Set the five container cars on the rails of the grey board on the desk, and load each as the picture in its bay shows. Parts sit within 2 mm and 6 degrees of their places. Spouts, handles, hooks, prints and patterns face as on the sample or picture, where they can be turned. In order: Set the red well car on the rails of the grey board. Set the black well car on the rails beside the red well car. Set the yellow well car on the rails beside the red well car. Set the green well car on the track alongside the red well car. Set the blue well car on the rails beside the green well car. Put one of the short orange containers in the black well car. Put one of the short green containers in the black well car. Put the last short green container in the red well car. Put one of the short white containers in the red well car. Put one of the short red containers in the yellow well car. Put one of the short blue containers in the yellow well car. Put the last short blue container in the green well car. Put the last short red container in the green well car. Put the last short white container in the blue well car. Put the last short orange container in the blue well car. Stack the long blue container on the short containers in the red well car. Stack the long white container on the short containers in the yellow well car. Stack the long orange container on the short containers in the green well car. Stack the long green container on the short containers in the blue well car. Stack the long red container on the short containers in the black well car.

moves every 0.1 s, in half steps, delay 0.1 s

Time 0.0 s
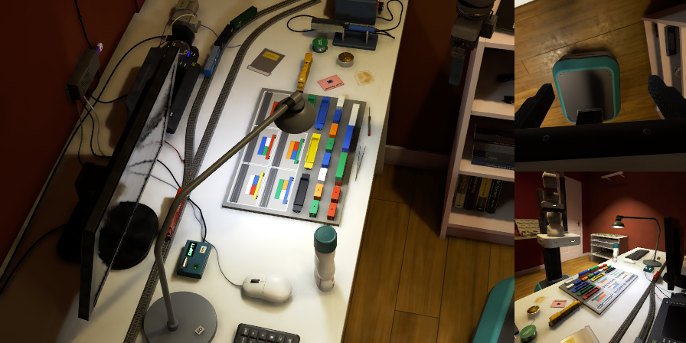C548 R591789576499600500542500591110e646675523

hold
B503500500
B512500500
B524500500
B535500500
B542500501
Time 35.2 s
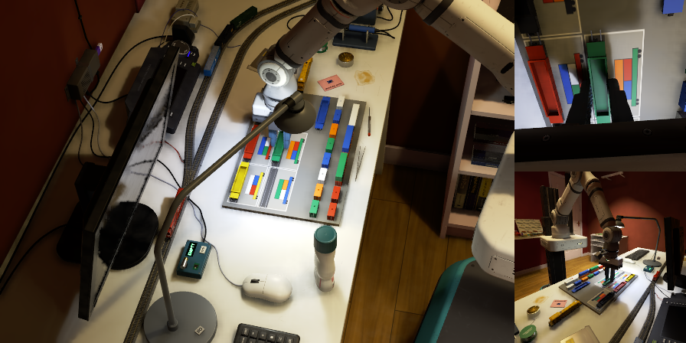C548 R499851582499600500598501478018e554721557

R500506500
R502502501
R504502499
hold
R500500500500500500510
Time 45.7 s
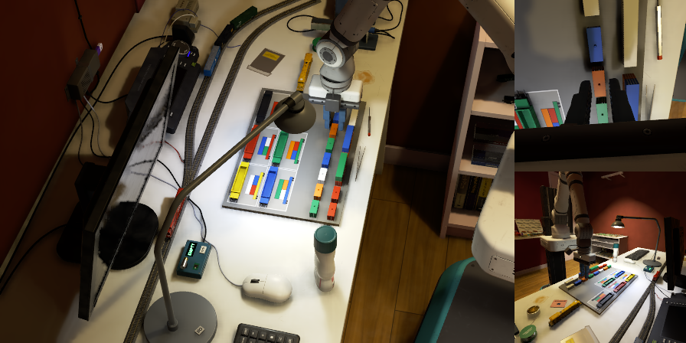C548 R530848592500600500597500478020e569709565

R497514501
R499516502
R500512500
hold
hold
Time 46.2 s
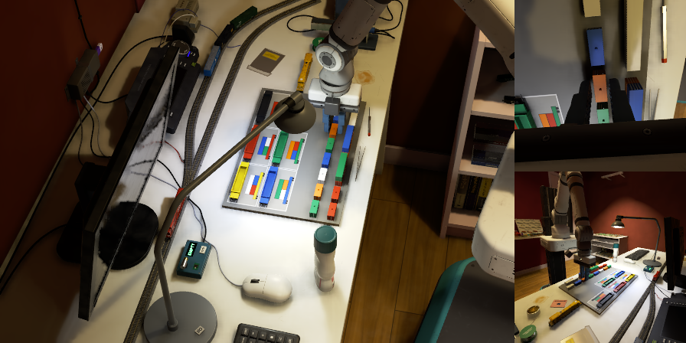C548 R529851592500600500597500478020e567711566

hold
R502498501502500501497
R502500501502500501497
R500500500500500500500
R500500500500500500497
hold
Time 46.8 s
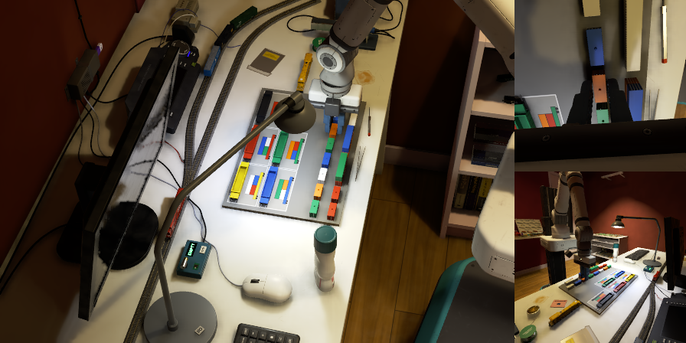C548 R530851592499600500597501478017e567711566

R500498500500500500497
R500500500
R500500500500500500497
R500494500500500500497
R497484501500500500497
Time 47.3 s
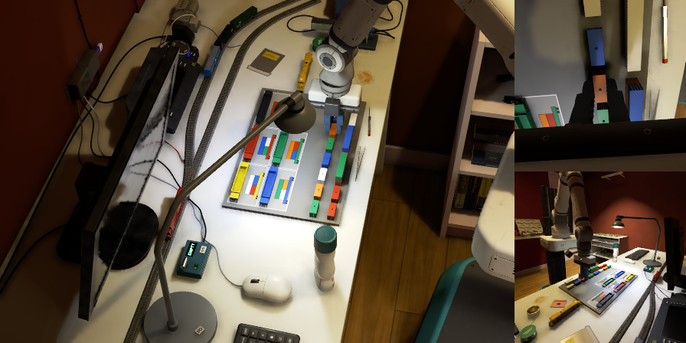C548 R529851592499600501597501478014e567710566

R488472504499500502497
R471462511501500504497
R453460522502500507497
R435468531501500509497
R423480535503500511497
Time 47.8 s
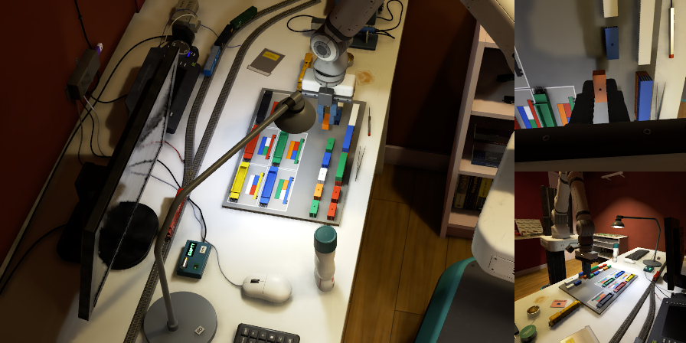C548 R524844595497600501597504478014e569708565

R416490537502500513497
R414498536502500513497
R415508539504500514497
R418514536504500514497
R428518533503500511497
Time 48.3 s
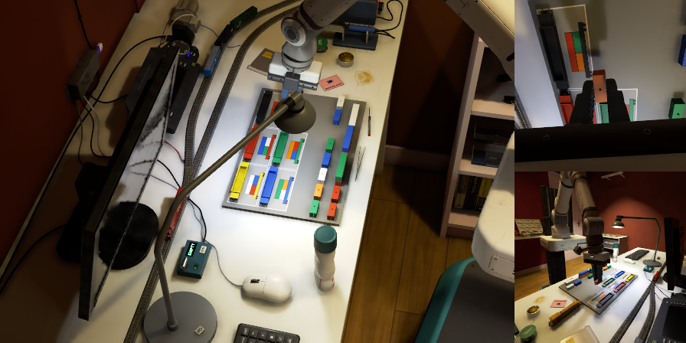C548 R500842605485599503596516478014e562718568

R443520525501500509497
R463518517502500507497
R480510508503500505497
R492502504501500503497
R497500501500500500497
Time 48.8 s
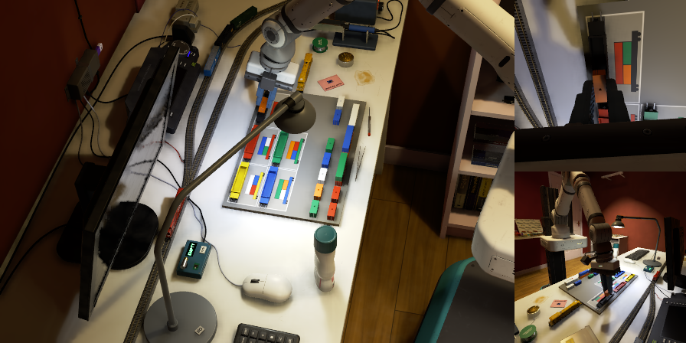C548 R489846610479598505595521478014e558725570

R500500500500500500497
R501500498500500500497
R501498498500500500497
R500498500500500500497
R500500500500500500497
R502500501500500500497
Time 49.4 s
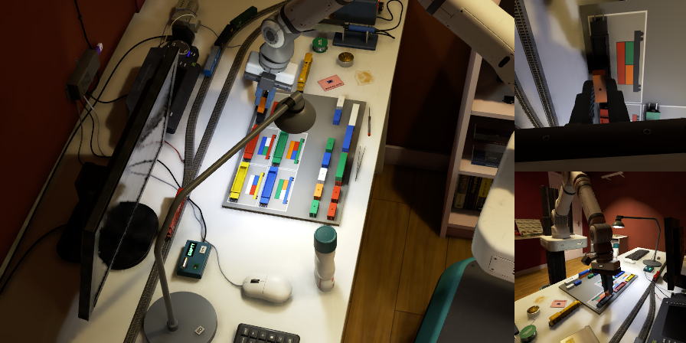C548 R489846610479598505595521478014e558725570

R502500501500500500497
R500498500500500500497
R500498500500500500497
R502498501500498500497
R502498501500500500497
R500500500500500500497
hold
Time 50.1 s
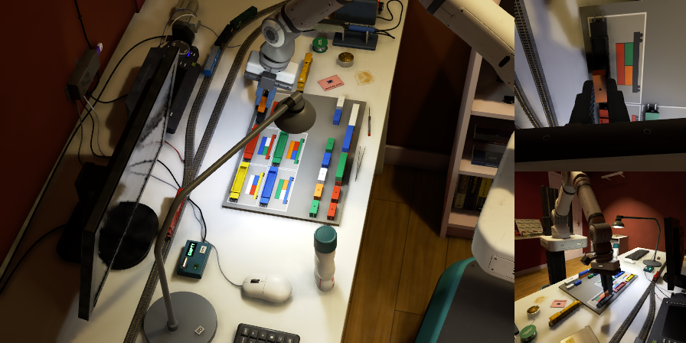C548 R489846610479598505595521478014e559725570

hold
R502506501
R502512501
R503510499500500500497
R503506499500500500497
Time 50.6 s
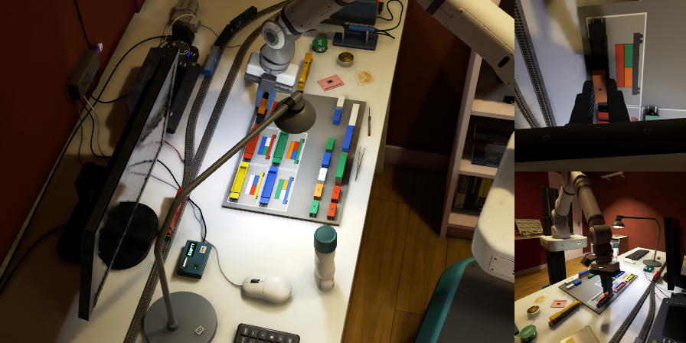C548 R490848610479598504595521479014e558726570

R501504498499500496500
R500506500497500491497
R498506499495500484497
R498506499495500477497
R496506501495500477500
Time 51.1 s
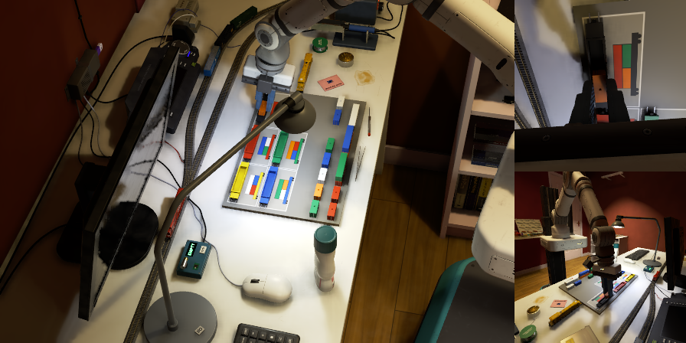C548 R489849610490599501597510478014e555731571

R497504501496500480510
R502502501497500489507
hold
R500500500
R499496502
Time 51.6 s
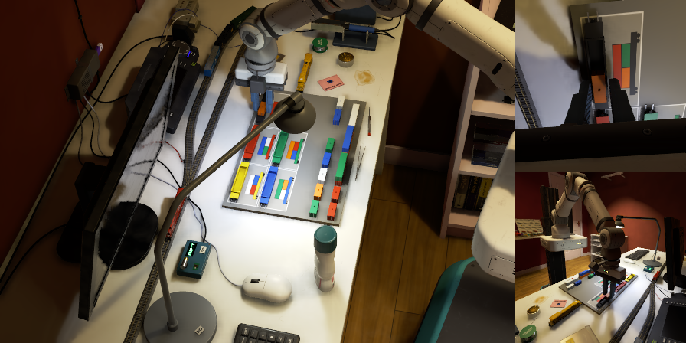C548 R489850610499600499598501478021e553736571

R500490500
R500482500
R503472499
R508468494
R520468484
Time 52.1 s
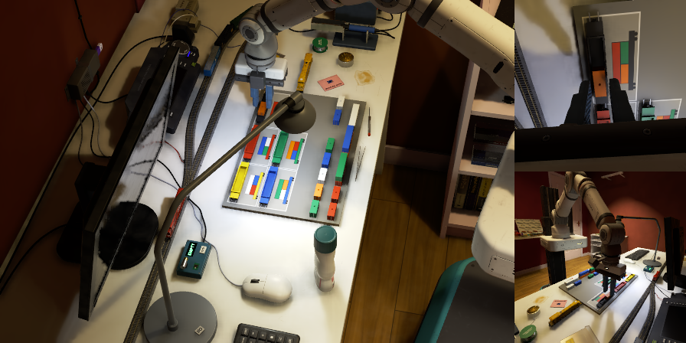C548 R489846610499600499598501478021e554733570

R535476472
R554486459
R568494447
R577498439
R580502438
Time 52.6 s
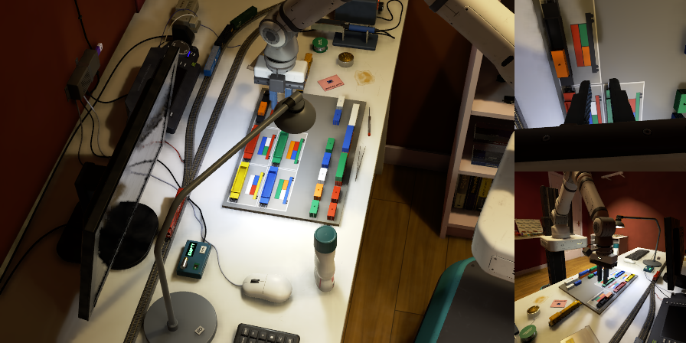C548 R502842600499600500598501478021e559720566

R582506439
R580512438
R572520442
R563524451
R545522467
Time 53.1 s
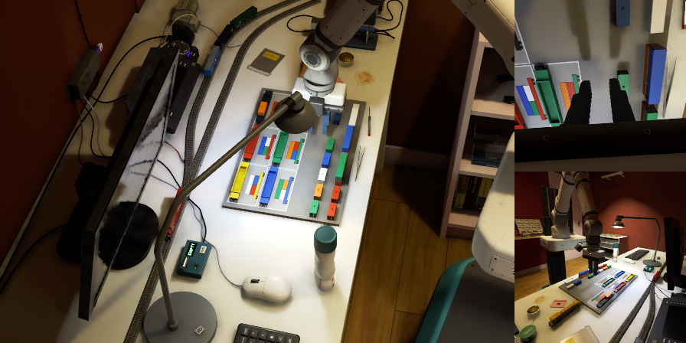C548 R523846584499600500598501478021e566707559

R528516480
R512508489
hold
R500500500
hold
hold
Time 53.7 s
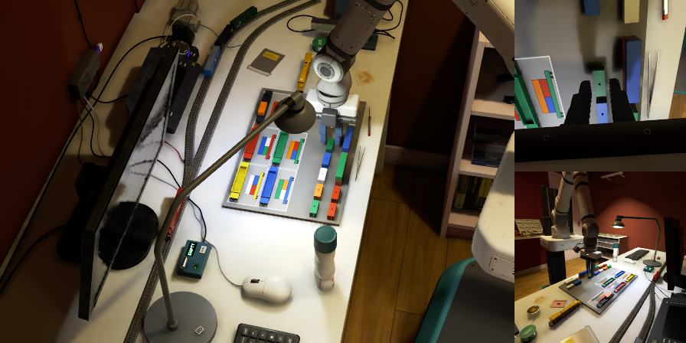C548 R527848581499600500598501478021e566707559

hold
hold
hold
R498500499
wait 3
R500508500
R500516500
R500516500
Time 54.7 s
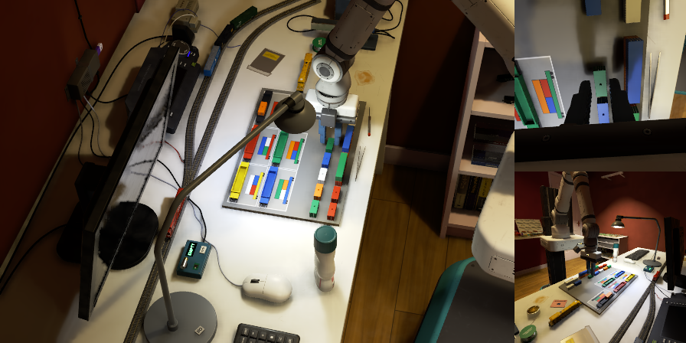C548 R527848581499600499598501478021e566708559

R500510500
R500504500
hold
R500500500500500500497
R500500500500500500497
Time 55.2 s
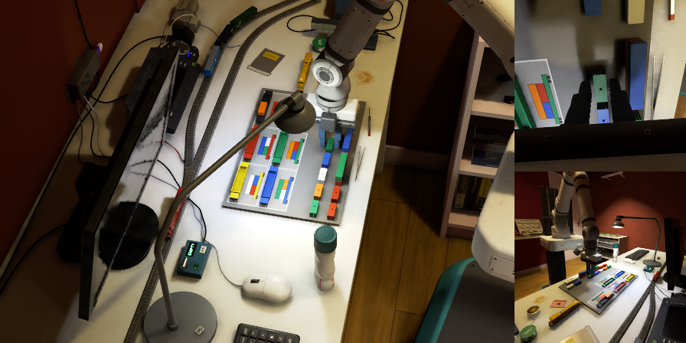C548 R527851581499600499598501478021e565709560

R500500500500500500497
hold
R503500499500500500497
hold
R500498500500500500497
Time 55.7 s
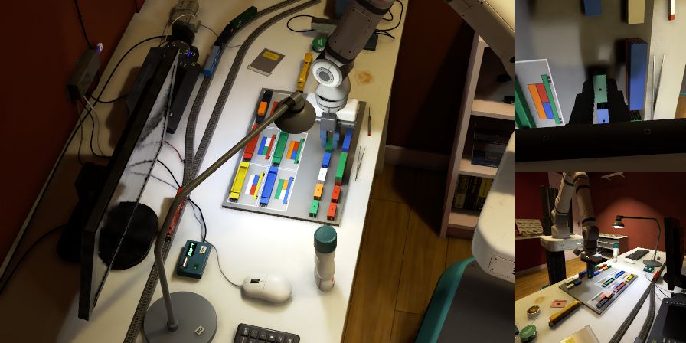C548 R527851581499600499598501478014e564709560

hold
R497498501500500500497
R493490508500500500497
R484476518501500503497
R466462537502500507497
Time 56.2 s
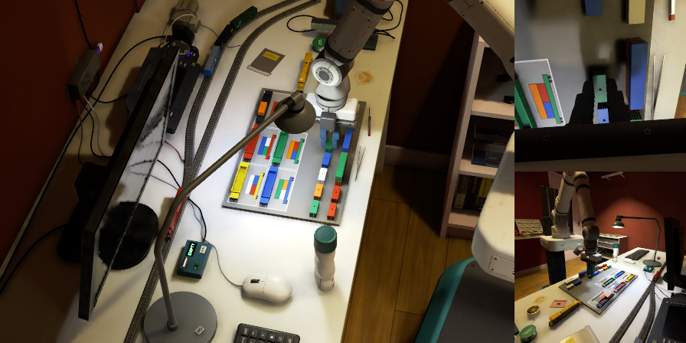C548 R526850582499600499598501478014e565709560

R451454553501500509497
R437460569503500511497
R430470578503500511497
R426486581503500511497
R424500582504500514497
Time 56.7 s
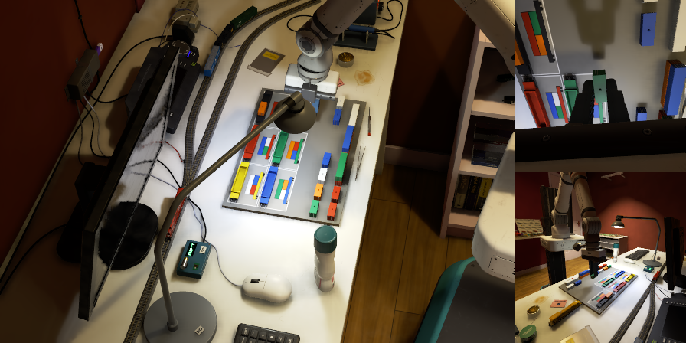C548 R513841596491600501597509478014e567709564

R425510578504500514497
R430514576503500511497
R443514563503500509497
R458514545501500509497
R475510525502500507497
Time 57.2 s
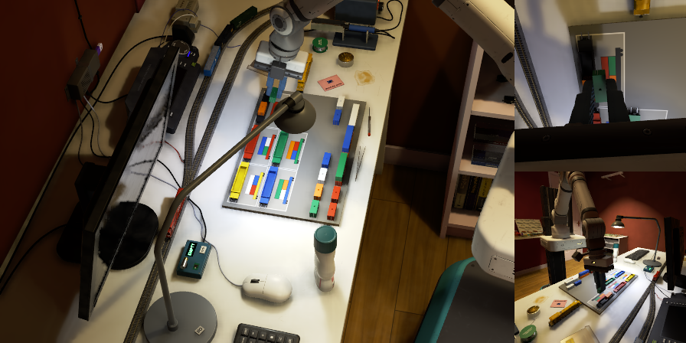C548 R494843617481598504596519479014e561724574

R489508513501500503497
R497504503
R500502500500500500497
R500500500500500500497
R500500500500500500497
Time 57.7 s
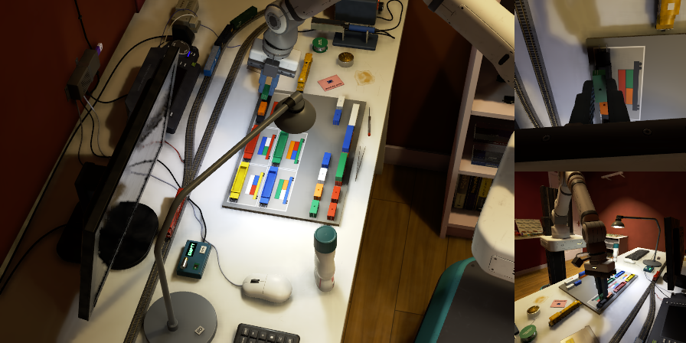C548 R491845619479598504595521479014e561727575

R500500500500500500497
R501500498500500500497
R501498498500500500497
R500498500500500500497
R502500501500500500497
R502502501500500500497
R502504501500500500497
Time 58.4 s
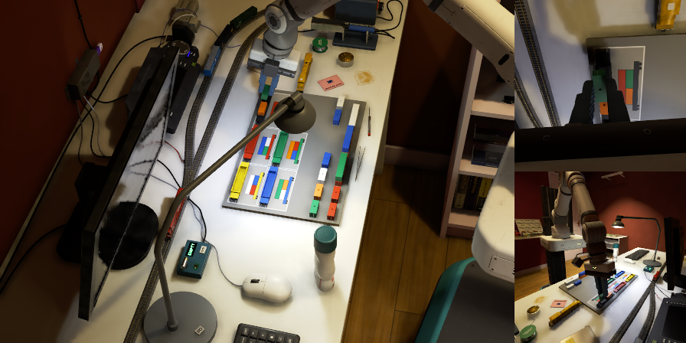C548 R491845619479598504595521479014e561727575

R500508500500500500497
R500510500500500500497
R499508496500500500497
R498506493500500500497
R498506493500500500497
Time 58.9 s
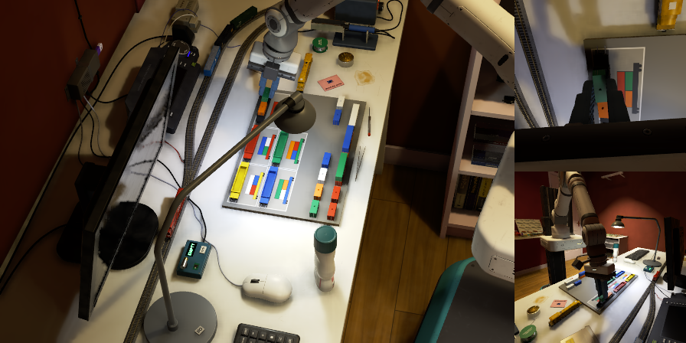C548 R491847619479598504595521479014e560728575

R501506498500500500497
R503504499500500500497
R504504499500500500497
R502504501499500496497
R499504502497500491497
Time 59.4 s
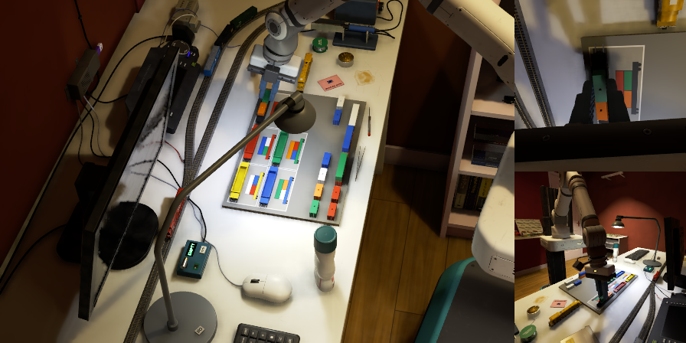C548 R492848618479598504595521479014e560728575

R497506501495500484497
R497506501495500477497
R497506501495500477500
R499504502496500480510
R501502503497500489507
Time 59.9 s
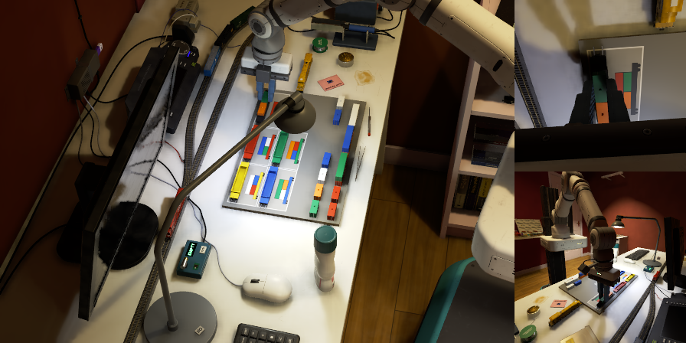C548 R491850618496600499598504478014e556736575

R500500500
hold
R500498500
R500490500
R500482500
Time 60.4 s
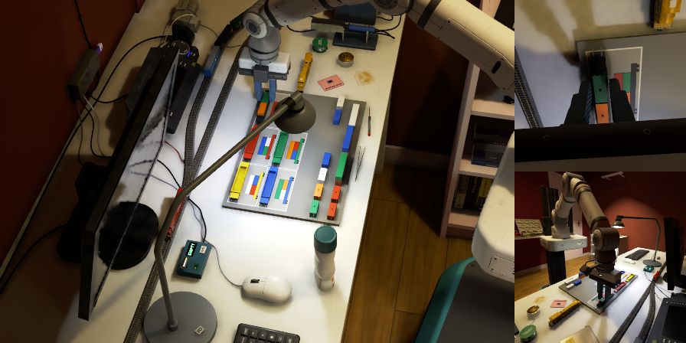C548 R491849619499600499598501478021e555738575

R501472496
R503466491
R508468475498500499500
R515476455494500500500
R522488429489500503500
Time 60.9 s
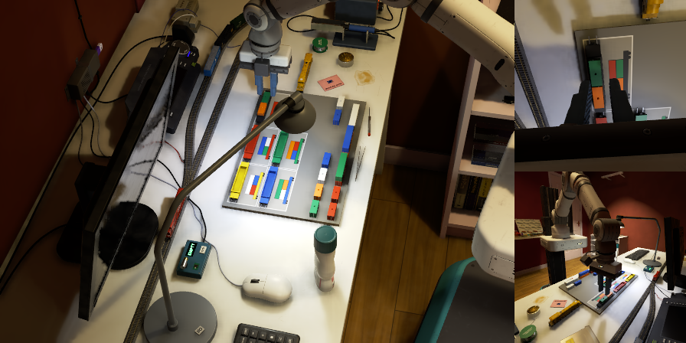C548 R492843615499600498598500478021e556733574

R528494410486500504500
R530498398486500504500
R532500393486500504500
R534500393484500503500
R534500393484500503500
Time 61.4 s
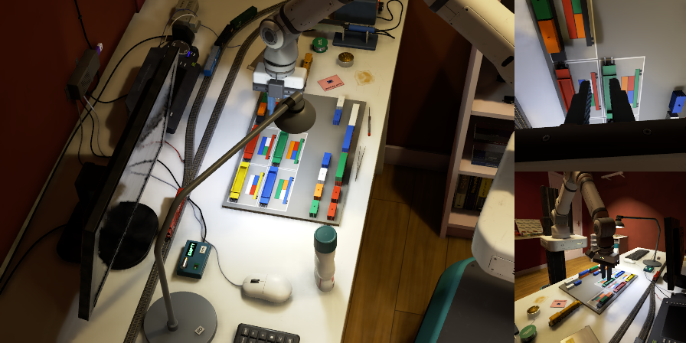C548 R500842590496599486598501478021e559720566

R531500394484500503500
R531500394484500503500
R533498395484500503500
R534500393484500503500
R532504393484500503500
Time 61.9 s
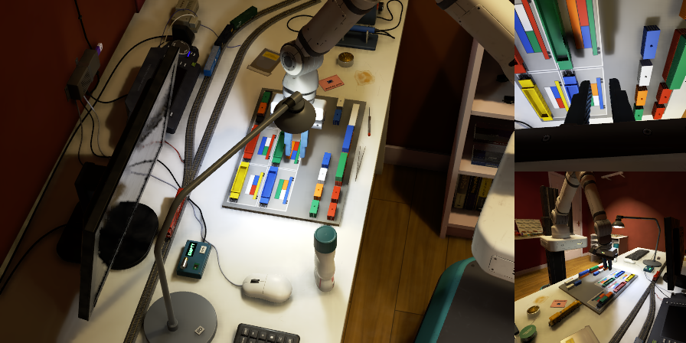C548 R508842563493596473598501478021e561711556

R531510396484500503500
R527516406486500504500
R526520418489500503500
R518518441491500501500
R512512464494500500500
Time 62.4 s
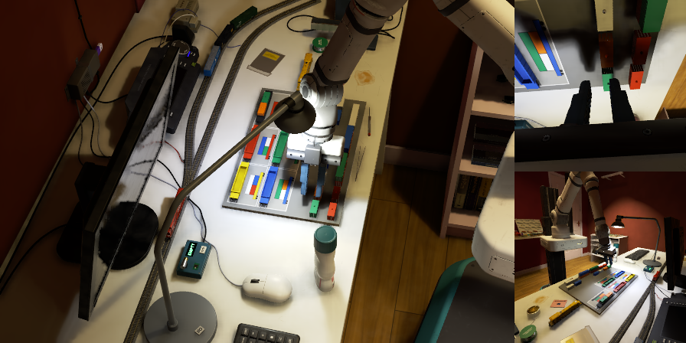C548 R515846538490592463597501478021e560708547

R505506485
R502502494
hold
hold
R499500502
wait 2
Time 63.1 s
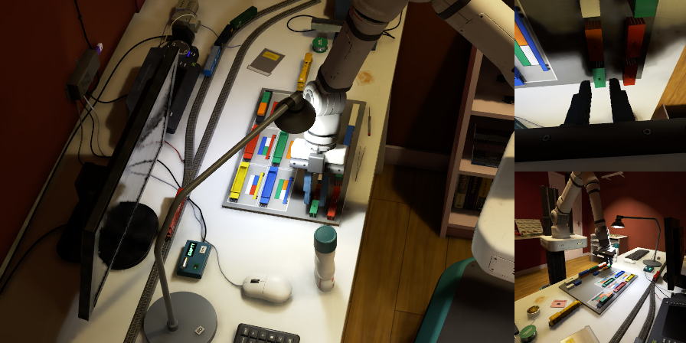C548 R516847535490592461597501478021e559709546

hold
R500508500
R500516500
R499516502
R499510502
R500506500
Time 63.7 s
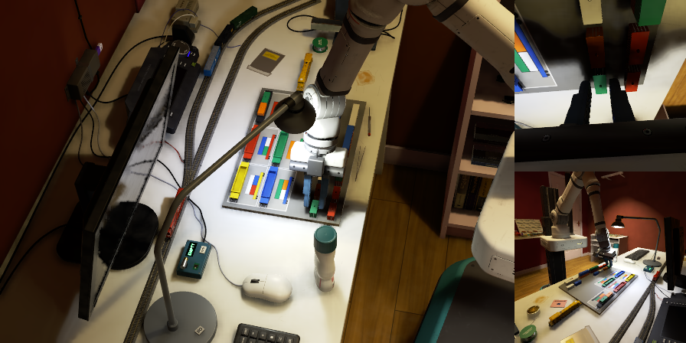C548 R516850536490592461597501478021e558711547

hold
hold
R500498500499500502497
hold
hold
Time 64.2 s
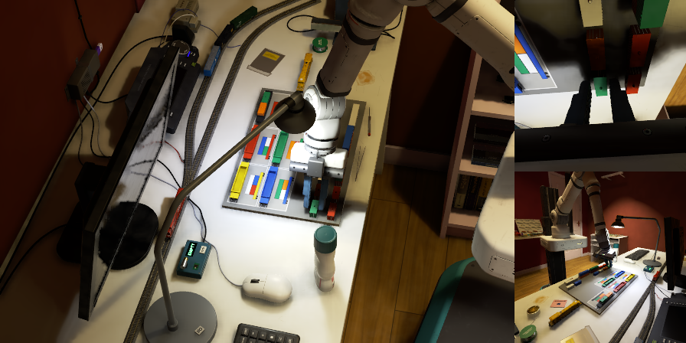C548 R516850536490591461597501478020e557711547

R502500501500500500497
hold
R500500500500500500497
hold
R501500498500500500497
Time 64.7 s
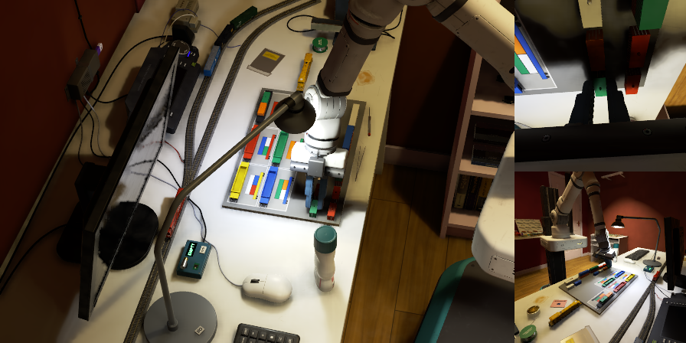C548 R516850536490591461597501478014e557711547

R500498500500500500497
R500490500500500500497
R499478502500500500497
R496466507500500500497
R488460517499500502497
R477464532501500504497
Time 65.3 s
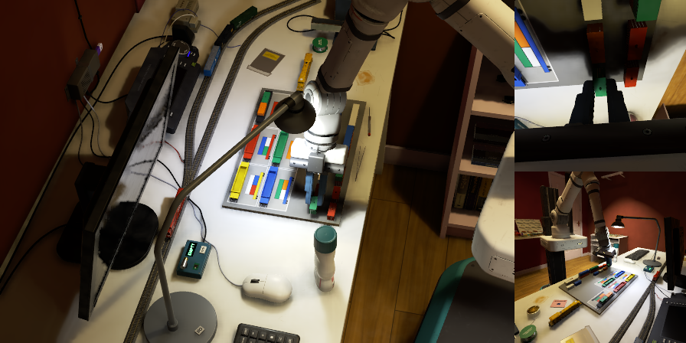C548 R516846536490591461597501478013e560708546

R467472548503500505497
R456484561502500507497
R449494569501500509497
R446500573503500509497
R446500573503500509497
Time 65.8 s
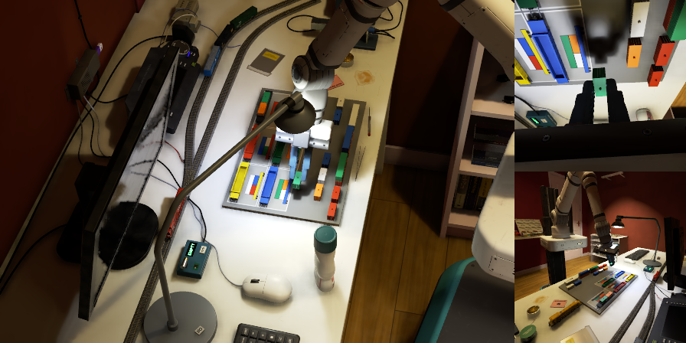C548 R506840549485591462597507478013e562708552

R446500573503500509497
R448502573503500509497
R446504573503500509497
R447508571503502511497
R452516566501500509497
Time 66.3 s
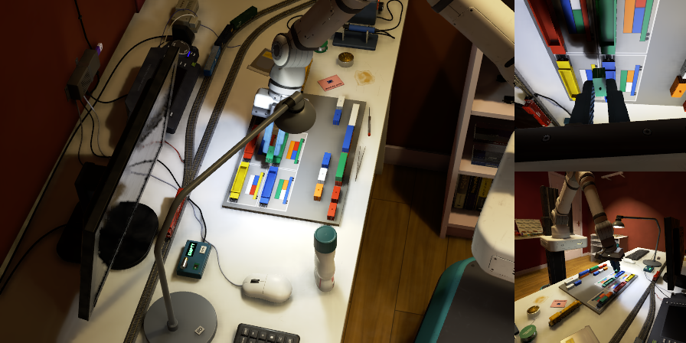C548 R492840568477590464596515478013e559716561

R460520556502500507497
R470520540502500507500
R481514525503502505497
R492506512501502503497
R499502502500500500497
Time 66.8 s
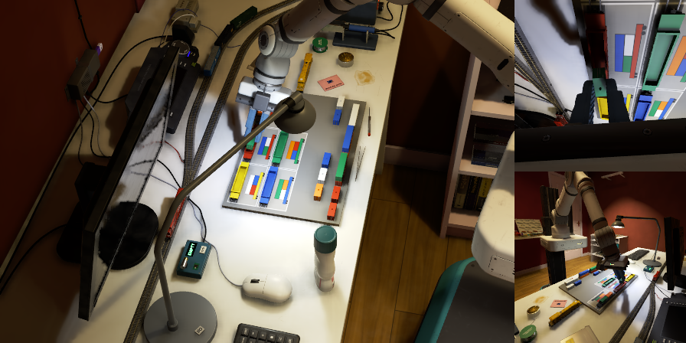C548 R483845581471589465595522478013e556727568

R501500498500500500497
hold
R500498500500500500497
R500498500500500500497
hold
R500500500500500500497
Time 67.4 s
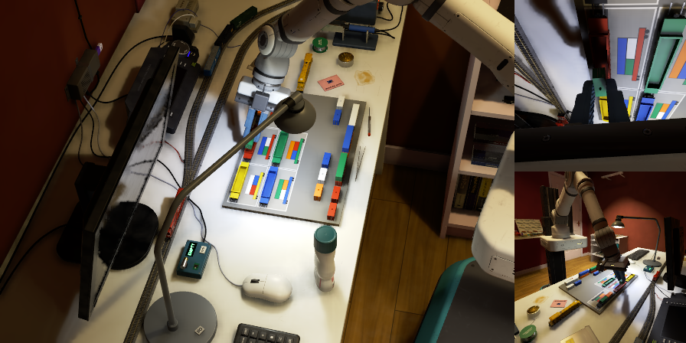C548 R483845581471589465595522478013e556727568

R500500500500500500497
R502506501500500500497
R503510499500500500497
R503510499500500500497
R501506498500500500497
R501504498499500496497
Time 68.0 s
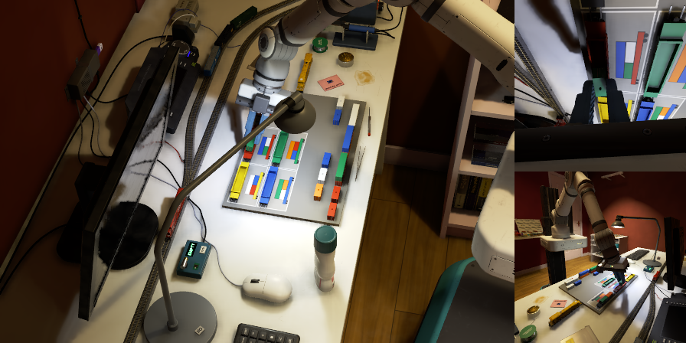C548 R483847581472589465595522478013e555728568

R498504499499500491497
R498506499495500484500
R498508499495500477500
R497506501496500475500
R497504501496500480510
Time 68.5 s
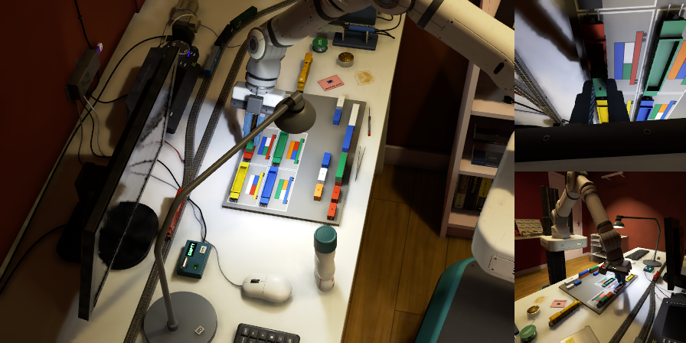C548 R482849581483591462597508477013e553732568

R499502502497500489507
hold
hold
R501498498
R501490498
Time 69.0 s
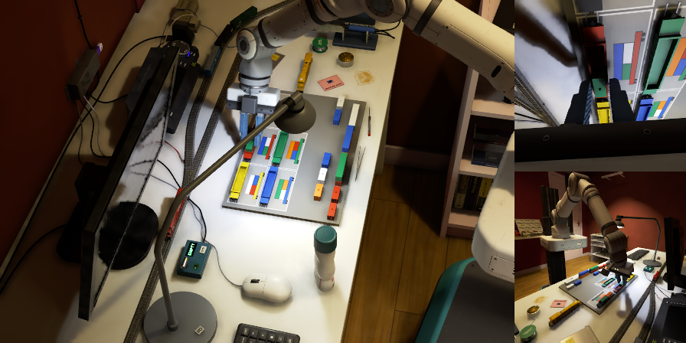C548 R482849581490592461597501477020e551737568

R500482500
R503472499
R508466496
R521468488504500499500
R535476478511500497500
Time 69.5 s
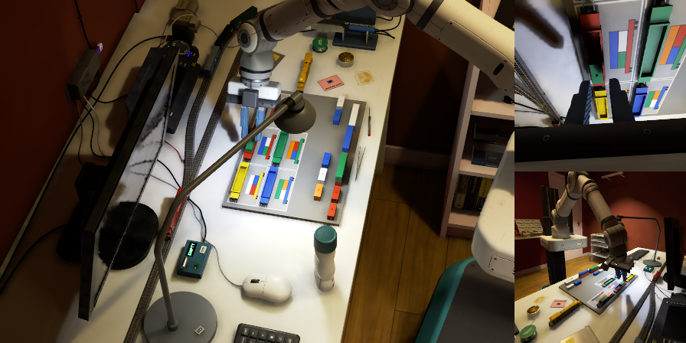C548 R484842580490592462597501477020e553730566

R556488466516500497500
R571494458518500496500
R581498453519500494500
R584500450521500494500
R584508450521500494500
